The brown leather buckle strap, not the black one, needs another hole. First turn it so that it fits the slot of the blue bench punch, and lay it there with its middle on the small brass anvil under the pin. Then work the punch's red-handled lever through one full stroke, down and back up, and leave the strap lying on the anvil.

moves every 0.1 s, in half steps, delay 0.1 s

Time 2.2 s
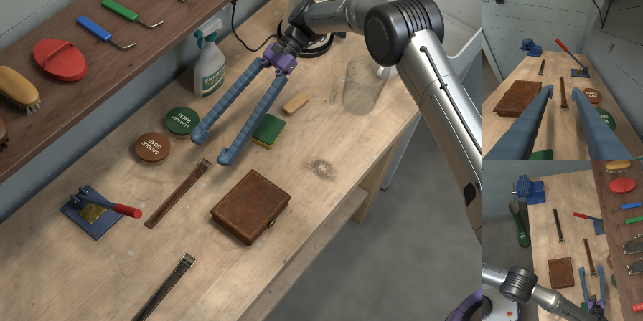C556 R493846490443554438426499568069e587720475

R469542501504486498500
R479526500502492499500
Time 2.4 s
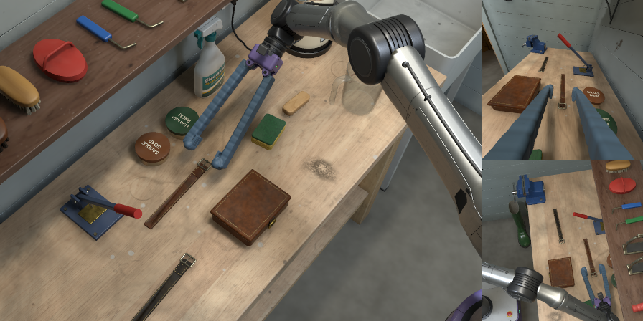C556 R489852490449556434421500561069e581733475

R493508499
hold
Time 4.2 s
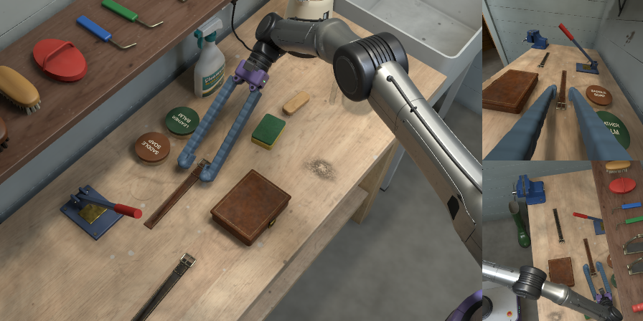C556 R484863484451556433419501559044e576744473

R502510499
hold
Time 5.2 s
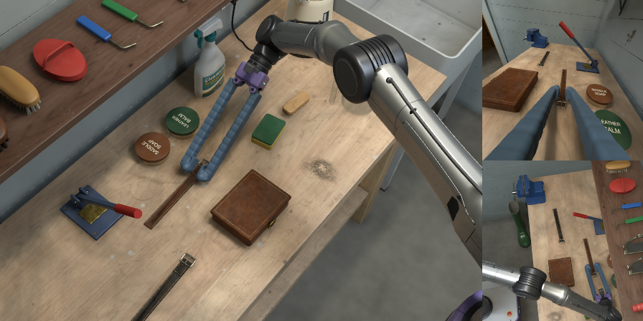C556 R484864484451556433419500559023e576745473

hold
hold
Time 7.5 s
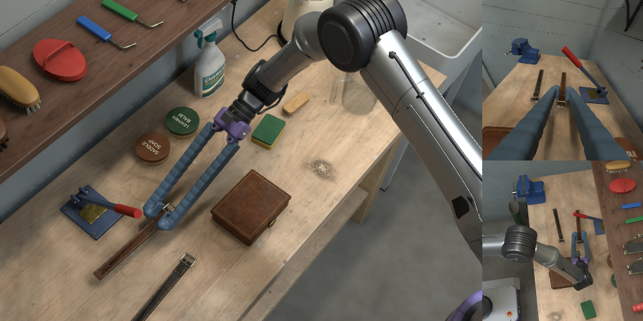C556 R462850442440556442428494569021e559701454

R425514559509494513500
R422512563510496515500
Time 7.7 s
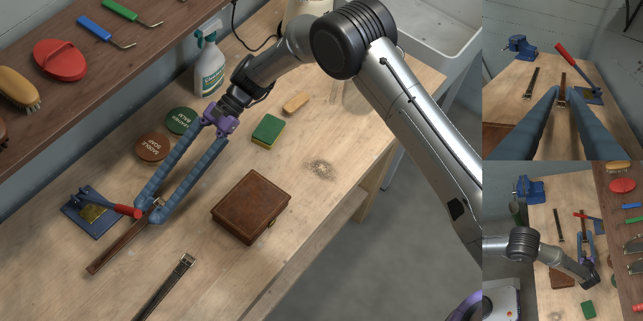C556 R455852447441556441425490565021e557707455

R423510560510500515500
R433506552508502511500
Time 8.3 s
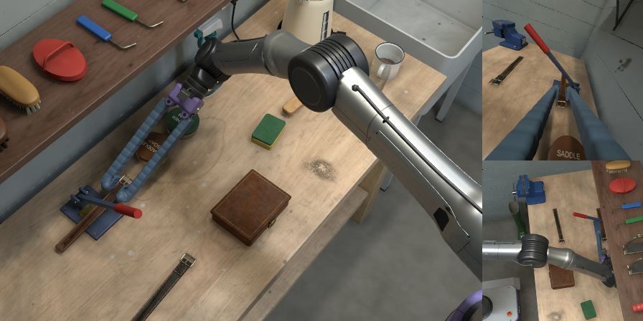C556 R433855464440556442423480561021e550732456

R493520508500504504521
R501514502
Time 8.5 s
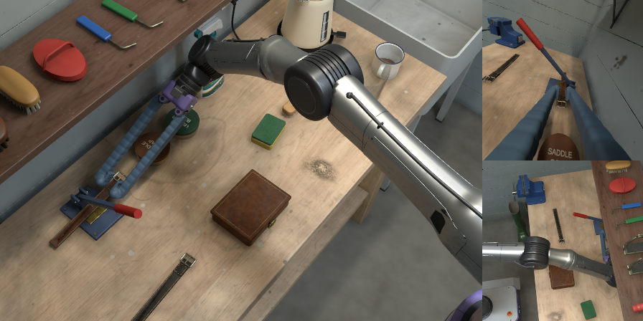C556 R429857467440555442423480561021e549739456

hold
hold
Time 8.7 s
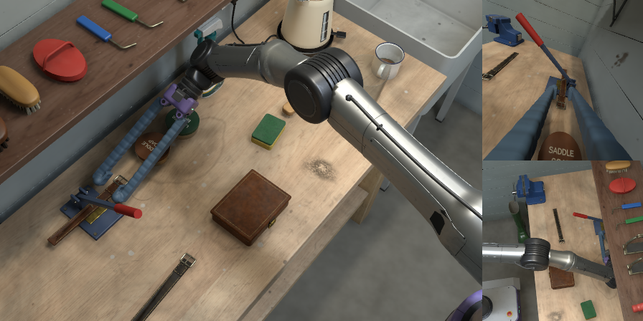C556 R430859467439555443424479561039e550740457

R502494499500500500500
hold
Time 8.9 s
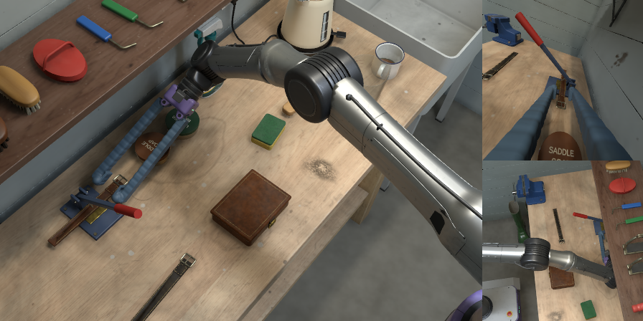C556 R429859467438554443424478562042e550740457

hold
hold
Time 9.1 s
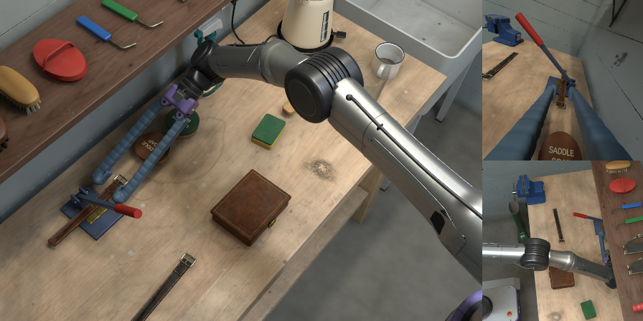C556 R429859467438554443424479562042e550740457

R506470494499504498500
R511444492498508496500
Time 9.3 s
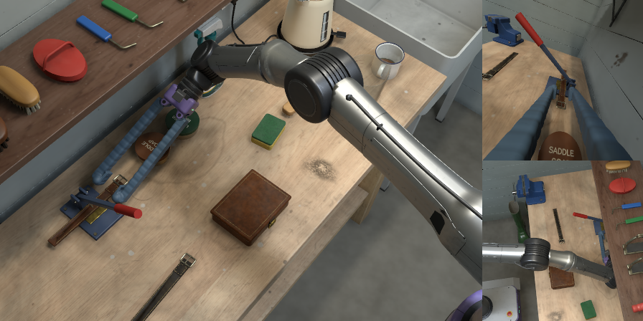C556 R429859467438554443424479562042e550740457

R521436484496514493500
R526446481493522488460
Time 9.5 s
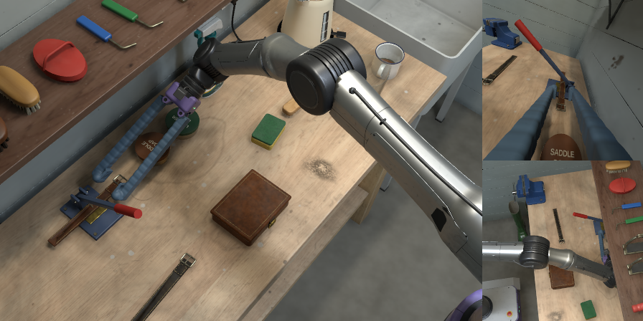C556 R430854466437554445426480564042e551731456

R529448478491526484460
R532444476490528482460
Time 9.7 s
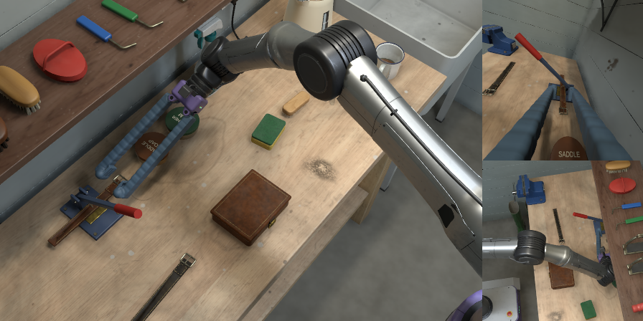C556 R433848465434555449432484571042e552717455

R534442475490528482476
R535442472490528482500
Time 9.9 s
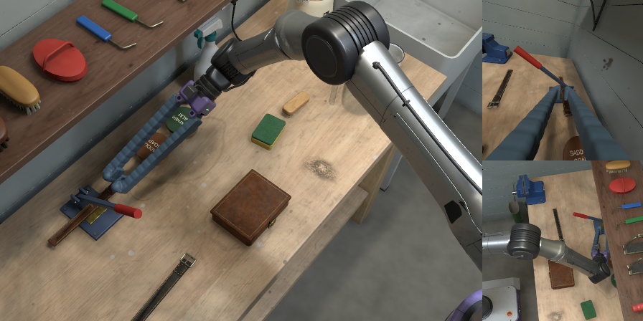C556 R436842462431557455440490580000e555703451

R533444473490528481500
R530444472490528481500
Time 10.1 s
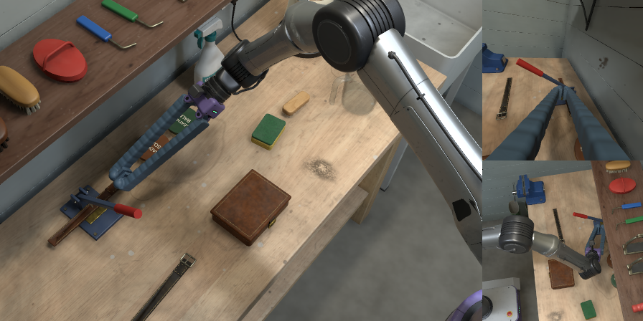C556 R440837460429559462450496587000e557689447

R526446472490530482500
R520450471490530482500
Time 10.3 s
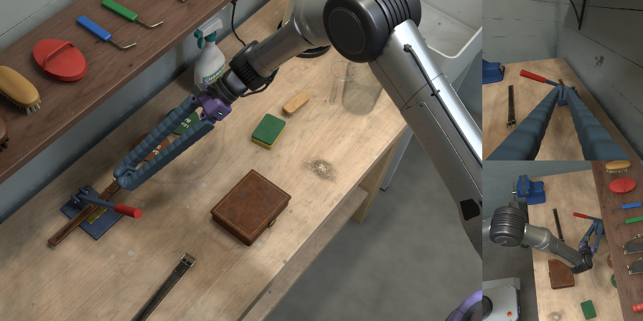C556 R443831457429563468461503592000e559677441

R515454469490528482500
R512458468490528482500
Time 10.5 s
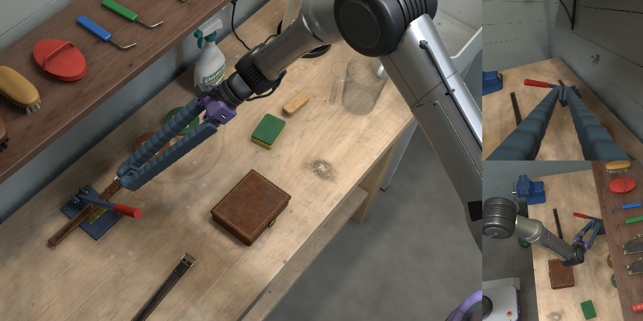C556 R445825454429566475473508596000e561667434

R506462465489530483500
R501464463489532483500
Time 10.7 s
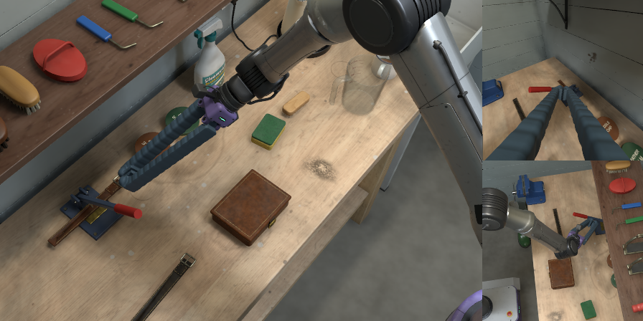C556 R447821451430569480485512598000e562659426

R497468465490532482500
R492472464490530482500
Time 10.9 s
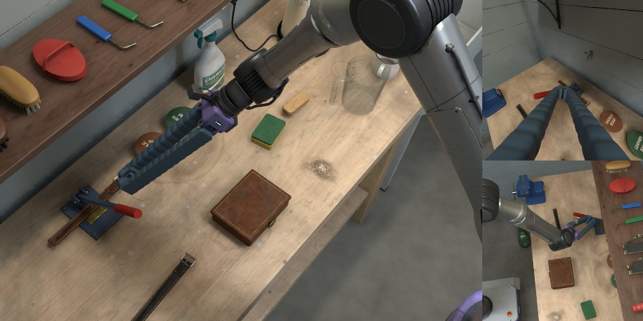C556 R446817447432572486498517598000e562652418

R486476462491530484500
R483480461491530484500
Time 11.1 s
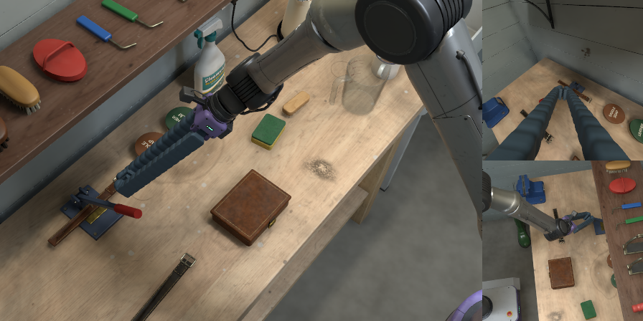C556 R445815443435576491511521597000e562647411

R484482466492526486500
R487486475494518489500
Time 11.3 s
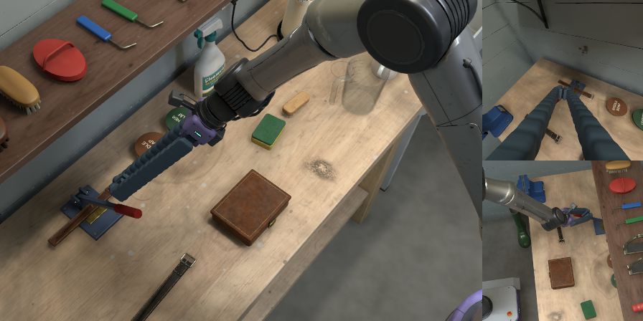C556 R443813439439579496523523594000e561643403

R492490486497510495500
hold
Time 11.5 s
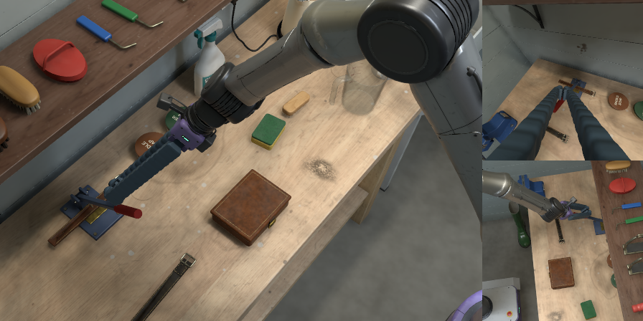C556 R442811436442582499531524592000e560642398

R501496497498502501500
hold
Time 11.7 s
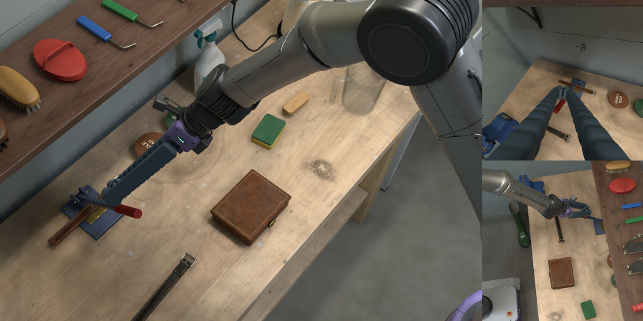C556 R441811435443582499533524591000e559641397

hold
hold
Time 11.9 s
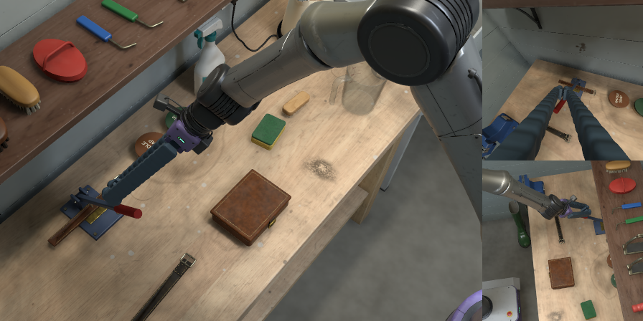C556 R441811435443582499534524591000e559641397

R504498498
R513514491
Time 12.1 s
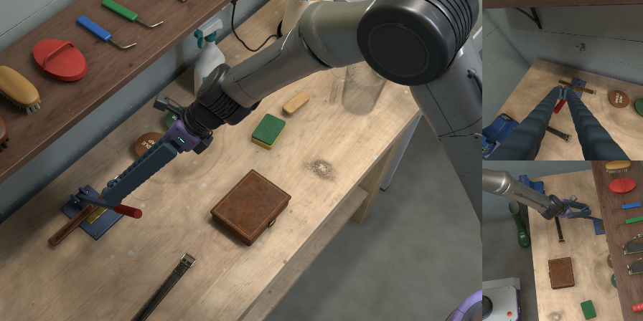C556 R441811435443582499534524591000e559641397

R522530481502498499500
R530544475504492500500
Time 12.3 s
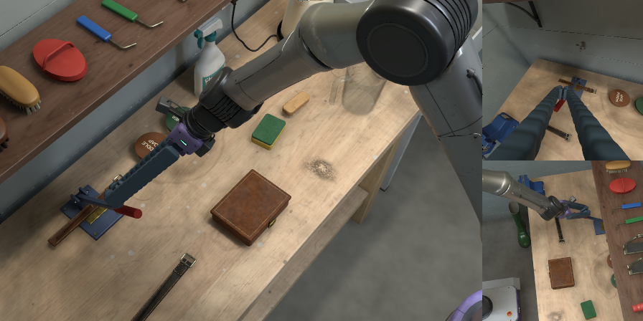C556 R443814434443582499534524591000e559641398

R536552469507488501500
R542564468509486500500
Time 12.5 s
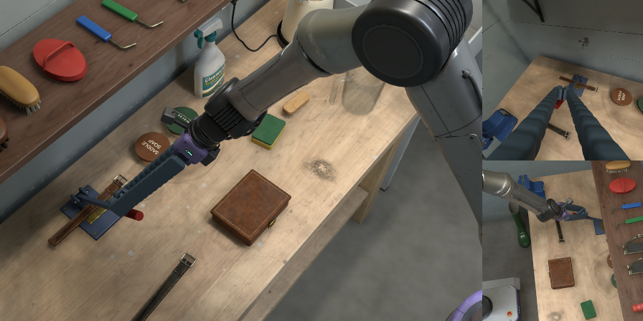C556 R445818431442582499530522593000e558643398

R542572468511484499500
R538576470511482496500
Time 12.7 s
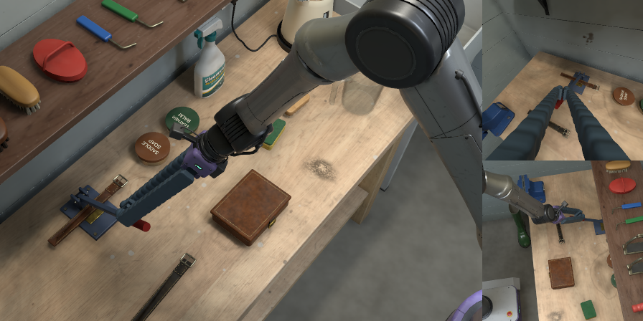C556 R449825428441581500525519595000e556644399

R538580473511480496500
R533576477511480496500
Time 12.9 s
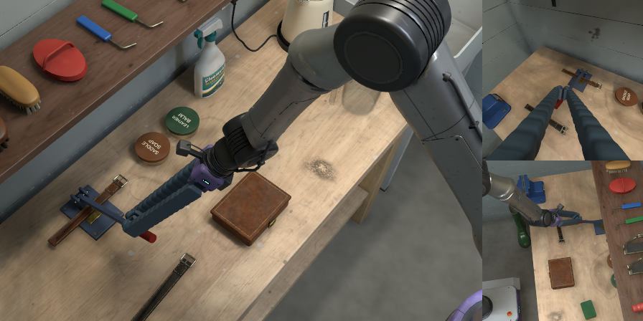C556 R451832426441581500519514597000e553648400

R527566483511482494500
R524558485510482493500
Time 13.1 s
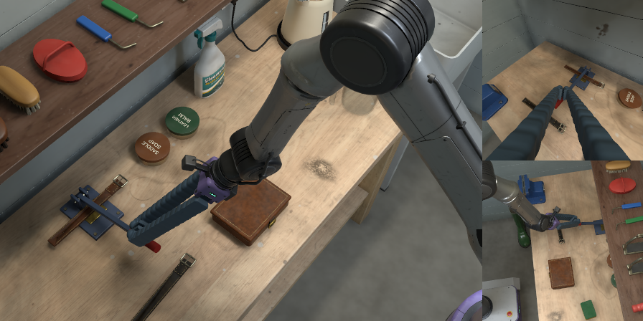C556 R453839424440580500513509599000e549652402

R520552487509482495500
R518546490508486498500
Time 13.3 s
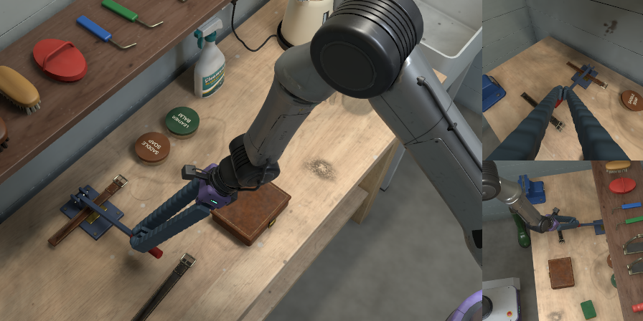C556 R454844423442581500506505600000e547655403

R516546491507488496500
R517542493503490494500
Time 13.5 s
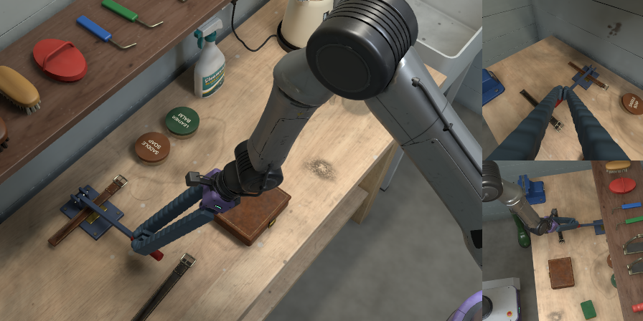C556 R454845423440580500503502600000e545657405

R517540493502494495500
hold
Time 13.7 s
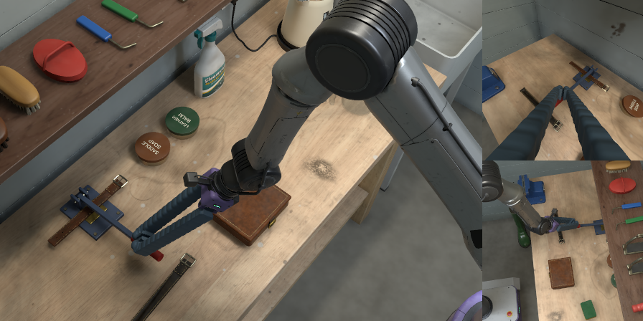C556 R454846422441581499500501600000e545658405

hold
R514520497494506494500
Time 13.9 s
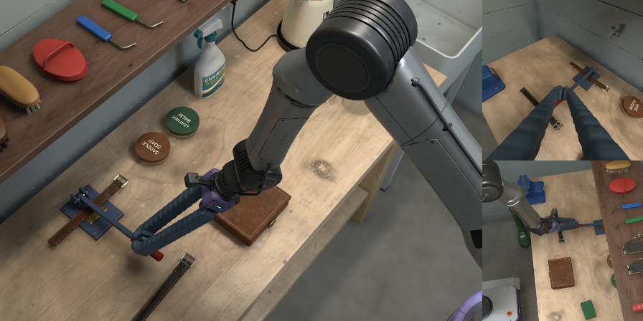C556 R454846422441580499500500600000e545658405

R510500501490512494500
R506472506486520496500
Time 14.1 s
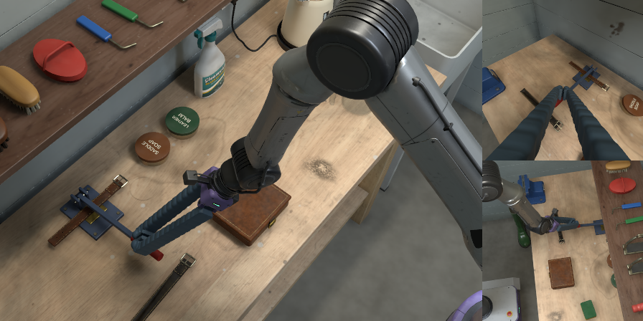C556 R454845423442581499503503600000e546657405

R497446511484524500500
R488430516484524500500
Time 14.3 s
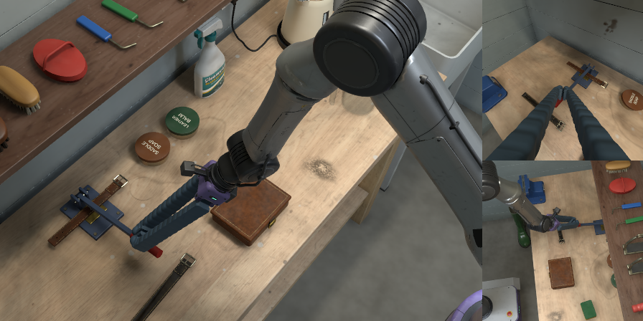C556 R454840424443582498511509599000e548654403

R480430522486522499500
R475434525488520499500
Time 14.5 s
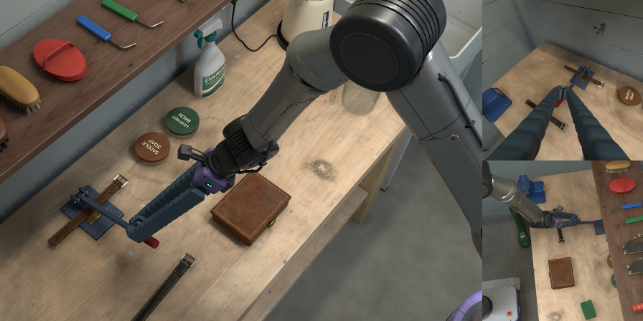C556 R452831425443582498519516597000e552649402

R470438528492518502500
R468442529494516501500
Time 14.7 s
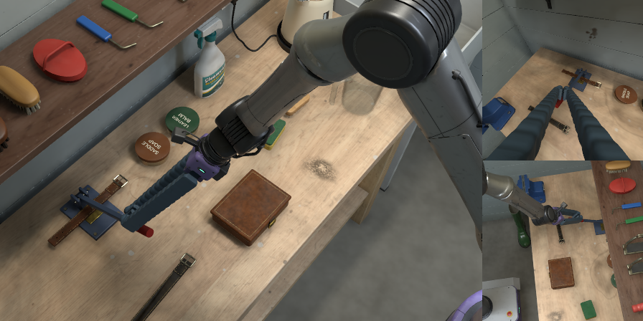C556 R449824428443582498526520595000e555645400

R466446530494514501500
R470456525
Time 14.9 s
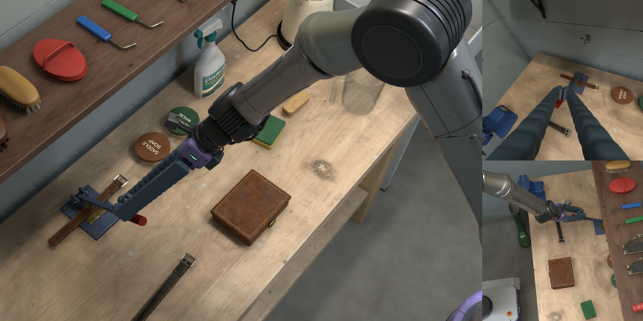C556 R446818431443582498531523592000e558643398

R479466520500504500500
R484474513501502502500
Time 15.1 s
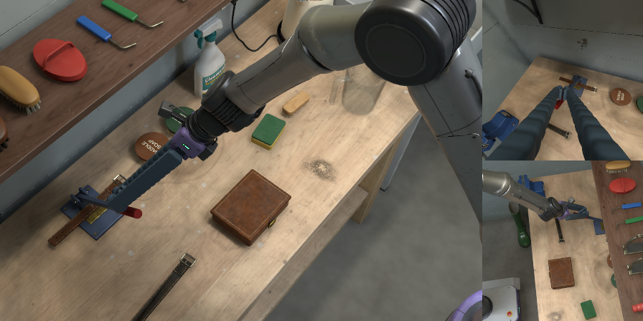C556 R443814434443582498533524591000e559642398

hold
R500494500
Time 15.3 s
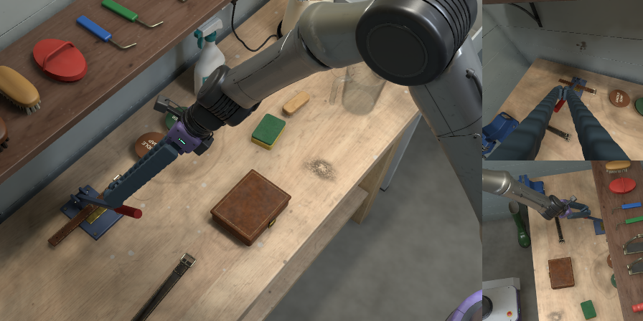C556 R442812435443582499533524591000e559642398

hold
hold
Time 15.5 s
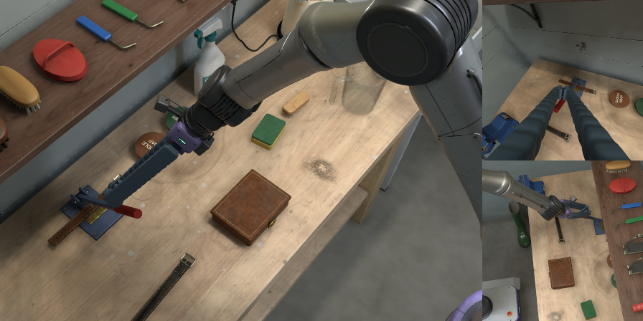C556 R442812435443582499533524591000e559641398

hold
R521486500500500500540
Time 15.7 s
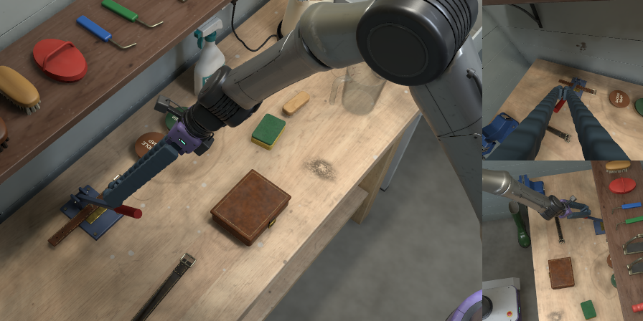C556 R442812435443582499533524591000e559641398

R541474500500500500540
R561460503500500500540
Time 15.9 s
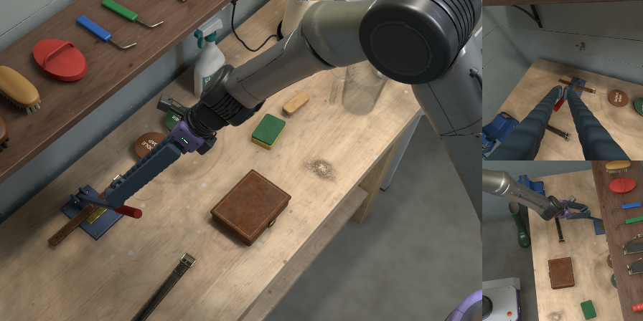C556 R444811435443582499533524591015e560640397

R573454504500500500540
R573456504499500498540
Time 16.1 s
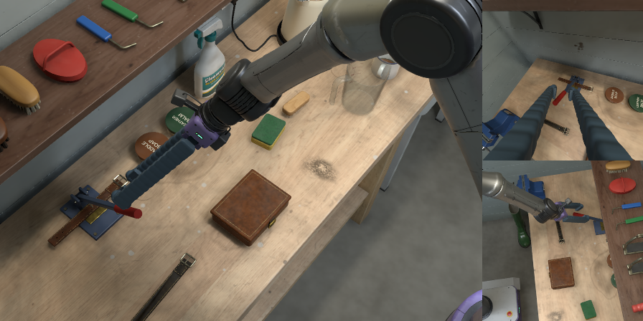C556 R451806436442582500533524591049e565637396

R567462502499498498540
R553470501499498498540
